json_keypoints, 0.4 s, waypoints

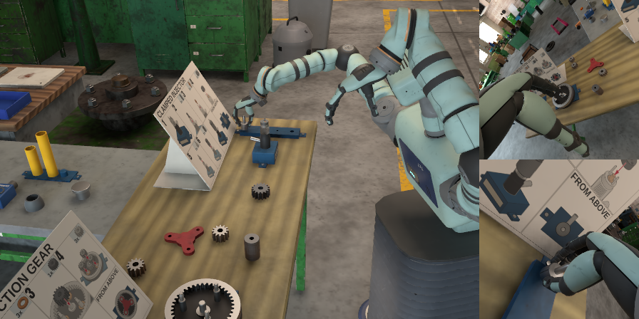R 553 -515 37, 0 0 -100, 87 -50 0, 20, tips 13 22 104, 18 55 105, 4 56 105. L 424 171 393, 0 0 -100, -100 0 0, 81, tips 13 10 103, 18 -89 104, 3 -90 105. Base. Camera 780 1052 880, -11 -84 -53, -99 16 -5
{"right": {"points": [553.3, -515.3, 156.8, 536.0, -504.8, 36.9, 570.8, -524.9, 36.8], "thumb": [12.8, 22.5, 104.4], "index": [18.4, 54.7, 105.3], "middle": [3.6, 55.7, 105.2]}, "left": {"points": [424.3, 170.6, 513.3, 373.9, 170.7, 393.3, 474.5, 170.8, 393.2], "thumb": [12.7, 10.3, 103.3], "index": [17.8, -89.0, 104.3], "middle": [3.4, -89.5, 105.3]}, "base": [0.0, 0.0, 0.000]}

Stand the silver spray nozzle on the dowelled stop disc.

{"right": {"points": [553.7, -515.5, 162.3, 543.0, -508.7, 42.4, 564.8, -521.3, 42.3], "thumb": [13.8, 30.2, 102.8], "index": [17.4, 49.6, 104.3], "middle": [3.7, 53.2, 105.2]}, "left": {"points": [424.3, 171.7, 513.0, 374.0, 171.7, 393.1, 474.6, 171.8, 393.0]}, "base": [0.9, 0.3, 0.000]}
